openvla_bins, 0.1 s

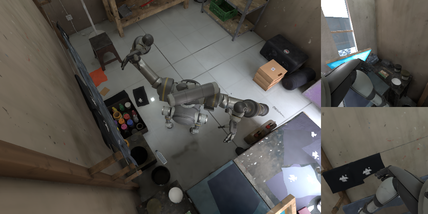R -173 -230 1055, -1 100 0, -99 -1 -13, 81, tips 13 -10 103, 18 89 104, 3 90 105, -11 90 102, -24 88 86. L 396 174 1140, -56 53 64, -20 -83 52, 81, tips 13 10 103, 18 -89 104, 3 -89 105, -11 -90 102, -24 -88 86. Camera 2253, -3 -44 -90

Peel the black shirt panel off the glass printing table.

128 128 128 128 128 128 255 128 128 128 128 128 128 128 128 128 128 128 128 128 128 128 136 140 139 126 137 125 255 128 128 128 128 128 128 128 128 128 128 128 128 128 128 128
